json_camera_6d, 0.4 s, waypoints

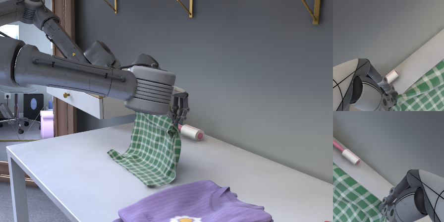R 28 29 1406, 11 93 35, 75 -31 58, 0, tips 19 50 132, 27 54 136, 5 46 133, -11 51 132. L -115 -38 1602, 13 94 32, -86 27 -44, 0, tips 18 -48 133, 27 -59 137, 6 -44 131, -11 -51 131. Base. Camera 588, 0 -97 -26
{"right": {"position": [0.028, 0.029, 1.406], "rotation": [-0.651, -0.197, 0.733, 0.751, -0.306, 0.585], "gripper": 0.000, "thumb": [0.019, 0.050, 0.132], "index": [0.027, 0.054, 0.136], "middle": [0.005, 0.046, 0.133], "ring": [-0.011, 0.051, 0.132]}, "left": {"position": [-0.115, -0.038, 1.602], "rotation": [0.498, 0.221, -0.838, -0.857, 0.269, -0.439], "gripper": 0.000, "thumb": [0.018, -0.048, 0.133], "index": [0.027, -0.059, 0.137], "middle": [0.006, -0.044, 0.131], "ring": [-0.011, -0.051, 0.131]}, "base": [0.000, 0.000, 0.000]}

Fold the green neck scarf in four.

{"right": {"position": [0.058, 0.046, 1.431], "rotation": [-0.648, -0.198, 0.735, 0.751, -0.323, 0.575], "gripper": 0.000, "thumb": [0.023, 0.083, 0.113], "index": [0.018, 0.030, 0.123], "middle": [0.006, 0.039, 0.128], "ring": [-0.011, 0.052, 0.131]}, "left": {"position": [-0.087, -0.023, 1.628], "rotation": [0.499, 0.223, -0.838, -0.855, 0.284, -0.434], "gripper": 0.000, "thumb": [0.023, -0.083, 0.112], "index": [0.019, -0.029, 0.123], "middle": [0.005, -0.041, 0.129], "ring": [-0.011, -0.052, 0.131]}, "base": [0.000, 0.000, 0.000]}
